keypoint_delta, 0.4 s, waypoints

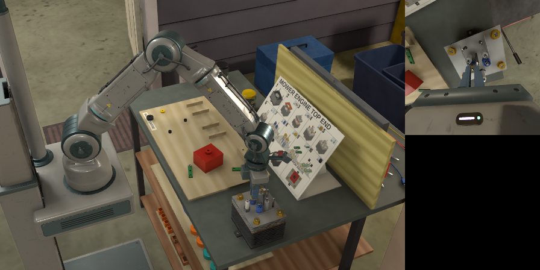R 161 1067 1050, 1 100 0, 14 0 -99, 7. Base. Camera 1926, 0 62 78, 100 0 0

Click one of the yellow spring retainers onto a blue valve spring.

R499496500499500505501500496 B500500500
